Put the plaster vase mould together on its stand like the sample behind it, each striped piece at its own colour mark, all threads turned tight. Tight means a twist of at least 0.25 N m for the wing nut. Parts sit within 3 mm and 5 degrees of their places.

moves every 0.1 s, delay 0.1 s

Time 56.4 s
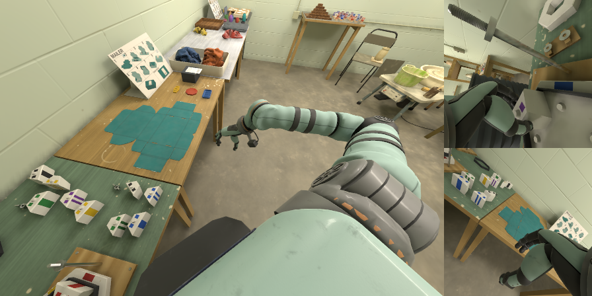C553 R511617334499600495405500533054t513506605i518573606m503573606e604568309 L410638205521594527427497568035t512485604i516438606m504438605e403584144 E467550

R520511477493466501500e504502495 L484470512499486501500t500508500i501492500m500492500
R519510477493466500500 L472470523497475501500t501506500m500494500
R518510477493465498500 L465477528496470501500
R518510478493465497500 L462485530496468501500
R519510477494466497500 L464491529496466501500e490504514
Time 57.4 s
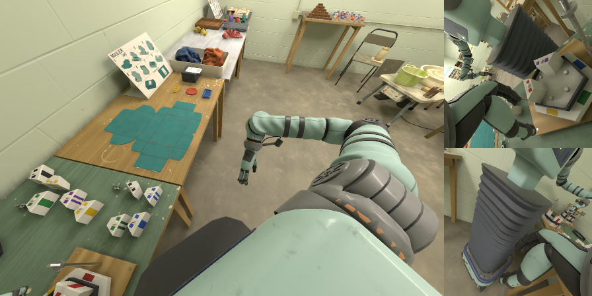C554 R534630307523596484442500419054t513506605i518573606m503573606e601572311 L380621230495598520402499479050t513492605i517429606m504429605e390576155 E467550

R515507481498482496500 L486493537497466498500
R511506486499488498500 L492492538497466498500
R507503493500493499500 L498493540497466497500e493506517
L504494541498467497500e494507519
R501499499 L509494542499467497500e493505521
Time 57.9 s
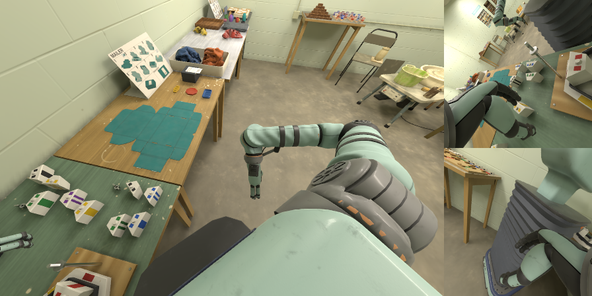C554 R541635299532594490470500405054t513506605i518573606m503573606e599574312 L373617251491599507435499424050t513492605i517429606m504429605e385578164 E467550

L512493543500466496500e492505524
L514493545500466496500e492508530
L514493546500468496500e493510537
L513493543501472497500e495511539
L513494538502477498500e498512538
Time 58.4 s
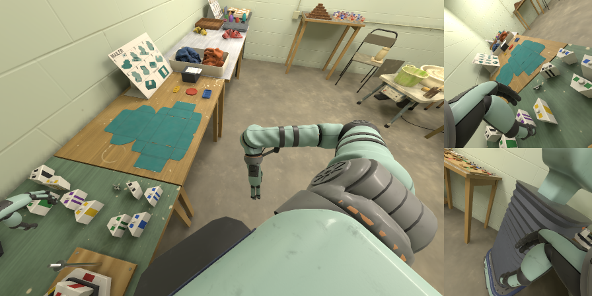C553 R541635299532594490470500405054t513506605i518573606m503573606e599575312 L379615275497600499492499400050t513492605i517429606m504429605e380581180 E467550

L511495530502483498500
L508495521501489499500
L505497510501495500500
L502499502
hold
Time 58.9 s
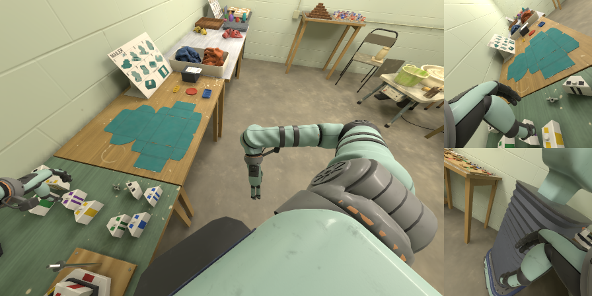C554 R541635298532594490470500405054t513506605i518573606m503573606e599574311 L384613289500600500521500402050t513492605i517429606m504429605e380585194 E467550

L500498499500500500500
hold
hold
hold
hold
hold
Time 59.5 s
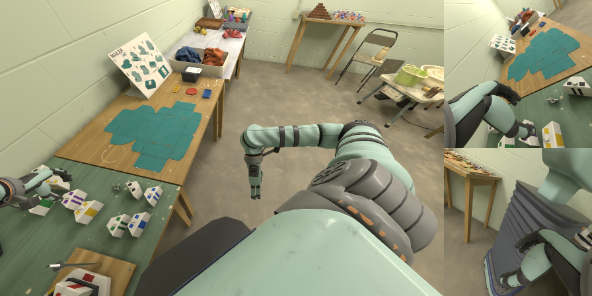C554 R541635298532594490470500405054t513506605i518573606m503573606e599574311 L384613289500600500521500402050t513492605i517429606m504429605e380585195 E467550

R500499498
hold
R500499499
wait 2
B500500501
B500500506
B500499513
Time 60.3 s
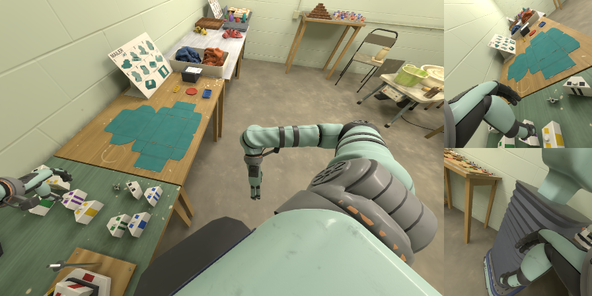C554 R541635298532594490470500405054t513506605i518573606m503573606e599574311 L384613289500600500521500402050t513492605i517429606m504429605e380585195 E467550

B500498520
B500498526
B500497532
B500497539
B500497545
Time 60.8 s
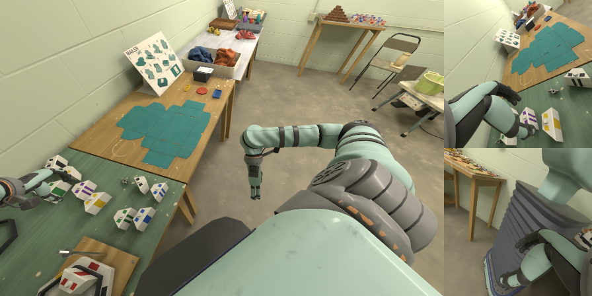C554 R541635298532594490470500405054t513506605i518573606m503573606e599574311 L384613289500600500521500402050t513492605i517429606m504429605e380585195 E467550

B500496550
L500499499 B501495555
B501495560
B500495565
B500495569
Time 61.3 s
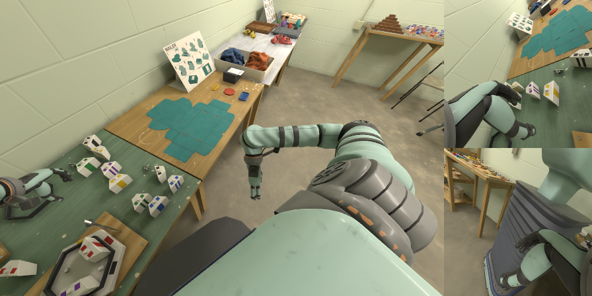C554 R541635298532594490470500405054t513506605i518573606m503573606e599575311 L384613289500600500521500402050t513492605i517429606m504429605e380585195 E467550

B501495572
B501494575
B500494578
B500494580
B501494581
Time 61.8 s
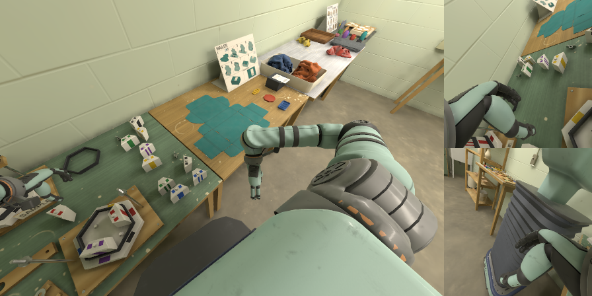C554 R541635298532594490470500405054t513506605i518573606m503573606e599575311 L384613289500600500521500402050t513492605i517429606m504429605e380585194 E467550

B501494581
B500494582
B500493582
B501493581
B501494580
